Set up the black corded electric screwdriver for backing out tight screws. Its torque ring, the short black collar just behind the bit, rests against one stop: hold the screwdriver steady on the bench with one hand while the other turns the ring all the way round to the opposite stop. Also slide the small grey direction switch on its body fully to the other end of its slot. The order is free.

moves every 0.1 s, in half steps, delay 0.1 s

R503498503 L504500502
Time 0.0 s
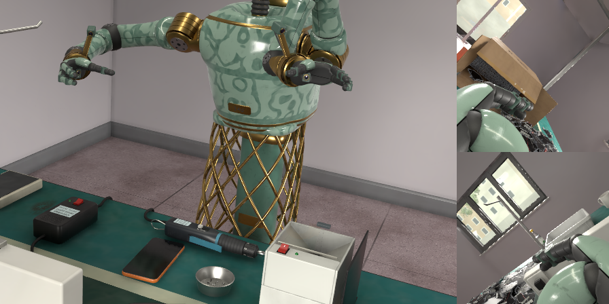C519 R434575572577502437437499423081t513490603i518589604m503590605e428572670 L544554517479495402402498521081t513510603i518411604m503411605e549512582

L503502500
L500506500505500496500
L494514499511502491500e501504492
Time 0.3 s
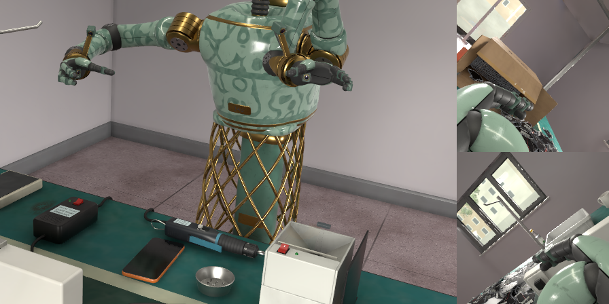C519 R434575572577502437437499423081t513490603i518589604m503590605e428572670 L544554517479495402402498521081t513510603i518411604m503411605e549512582

L487524500517504486500e506508485
L482536500524506483500e508510478
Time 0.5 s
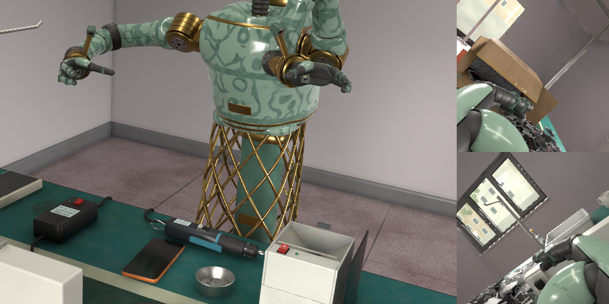C519 R434575572577502437437500423081t513490603i518589604m503590605e428572670 L543555517479499402402500521081t513510603i518411604m503411605e549512581

L476544499531510478500e508512475
L472550500536512471500e511514473
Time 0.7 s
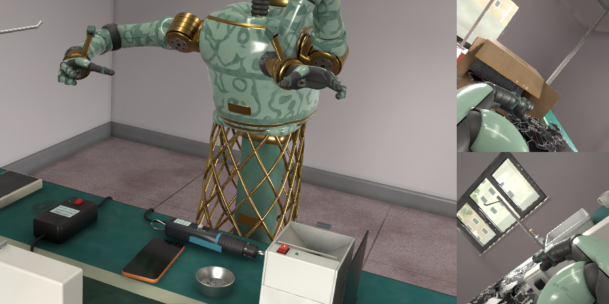C519 R434575572577502437437500423081t513490603i518589604m503590605e428572670 L541559517477510403403505523081t513510603i518411604m503411605e550513579

L467554504541516464500e514518470
L465558508544522462500e519520466
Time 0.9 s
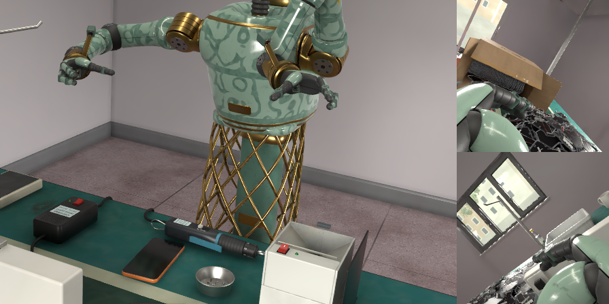C519 R434575572577502437437500423081t513490603i518589604m503590605e428572670 L537565517475525407405512529081t513510603i518411604m503411605e551514576

L463560512545526460500e521524465
L461560516547530459500e522528464
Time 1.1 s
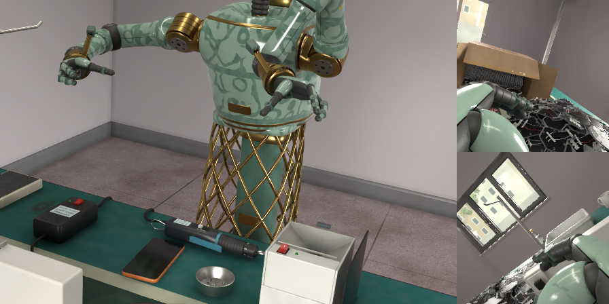C519 R434575572577502437437500423081t513490603i518589604m503590605e428572670 L533572518473544414410519538081t513510603i518411604m503411605e553516573

L461558519547534456500e524532463
L462554520546540455500e525534464
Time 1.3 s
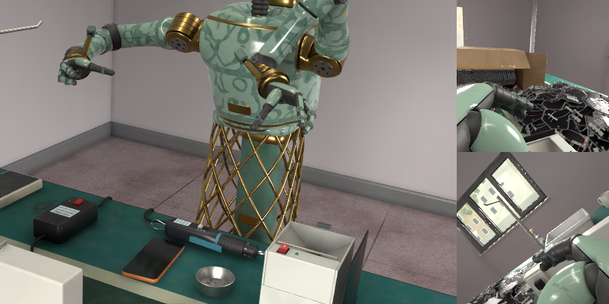C519 R434575572577502437437500423081t513490603i518589604m503590605e428572670 L528580520473562426418525551081t513510603i518411604m503411605e556519569

L466546522543544457500e529536466
L471540521540548460500e530538468
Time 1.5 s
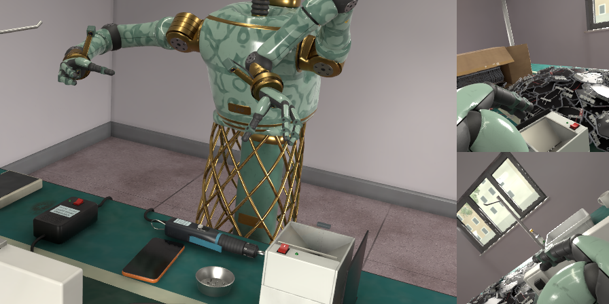C519 R434575572577502437437500423081t513490603i518589604m503590605e428572670 L524586522475578443431527567081t513510603i518411604m503411605e558523565

L475532520535550461500e530538470
L481526518532550463500e530540473
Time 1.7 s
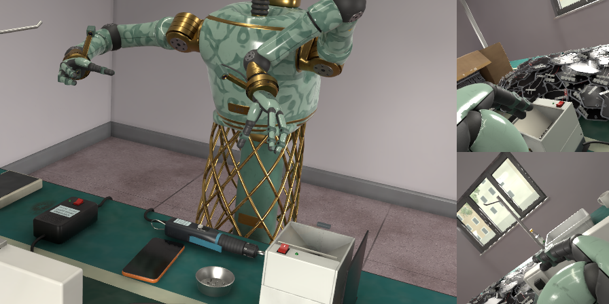C519 R434575572577502437437500423081t513490603i518589604m503590605e428572670 L520591525480589459448525581081t513510603i518411604m503411605e562526562

L486520514526550466500e531540478
L492514509523552468500e529540482
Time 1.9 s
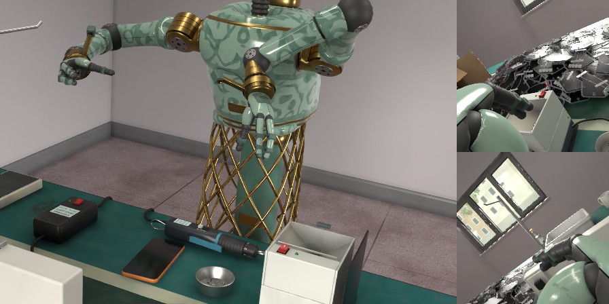C519 R434575572577502437437500423081t513490603i518589604m503590605e428572670 L518594527486596474467520592081t513510603i518411604m503411605e565531559

L498510504518550472500e531538485
L503506500514546476500e528536487
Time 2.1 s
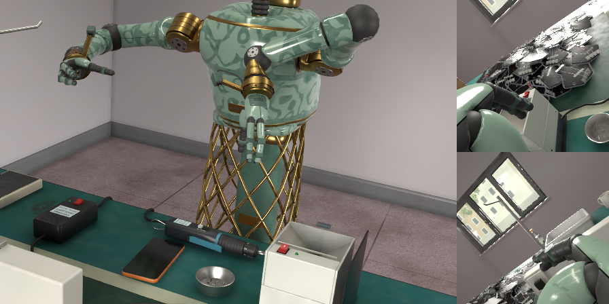C519 R434575572577502437437500423081t513490603i518589604m503590605e428572670 L517596528494599485488514598081t513510603i518411604m503411605e569535557

L506504498511542478500e525534490
L509502495508538481500e523528494
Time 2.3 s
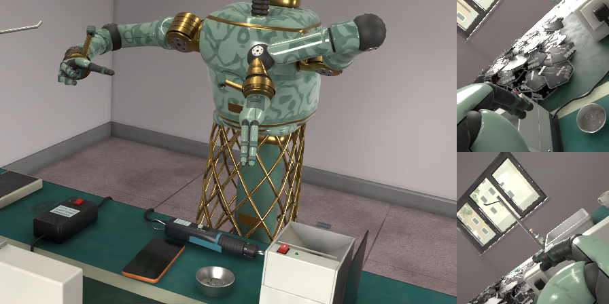C519 R434575572577502437437500423081t513490603i518589604m503590605e428572670 L517597529501600491506509599081t513510603i518411604m503411605e572539556

L512500493505534483500e520524496
L512500493503528487500e516520497
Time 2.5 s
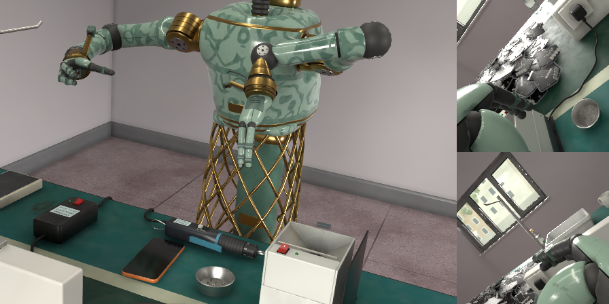C519 R434575572577502437437499423081t513490603i518589604m503590605e428572670 L518597528508600494521505598081t513510603i518411604m503411605e575542555

L512500493501522489500e513516497
L511500494501518492500e509514498
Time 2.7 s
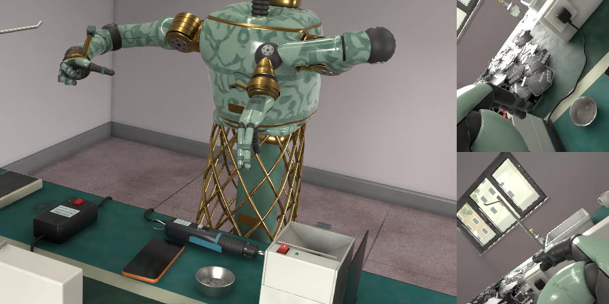C519 R434575572577502437437500423081t513490603i518589604m503590605e428572670 L519597527512599494532502595081t513510603i518411604m503411605e577544555

L509500498501512494500e507510499
L506500501500506497500
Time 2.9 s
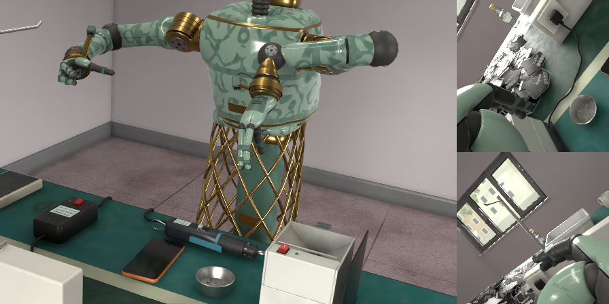C519 R434575572577502437437499423081t513490603i518589604m503590605e428572670 L520597526515599493538500592081t513510603i518411604m503411605e579545555

hold
hold
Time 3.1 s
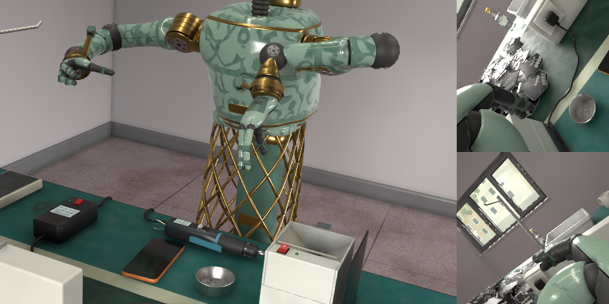C519 R434575572577502437437499423081t513490603i518589604m503590605e428572670 L520597526516598493541500591081t513510603i518411604m503411605e579546555

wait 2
L504500502
L507500502
hold
